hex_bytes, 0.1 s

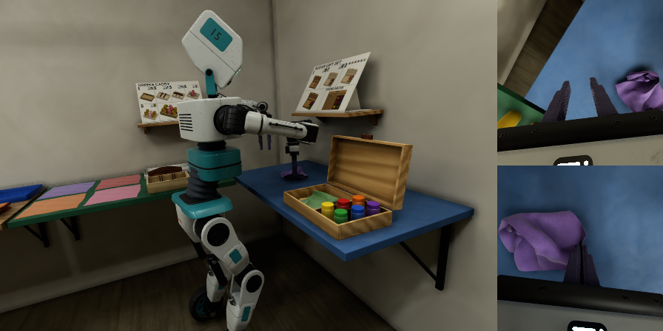R 226 395 1357, 1 100 -1, -11 -1 -99, 2. L 86 281 1616, 0 100 0, 92 0 -39, 42. Base. Camera 1234, -2 23 97, 100 8 0

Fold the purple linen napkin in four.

7D98B67FF8037F6825FFF800800800800800800ACF800800800
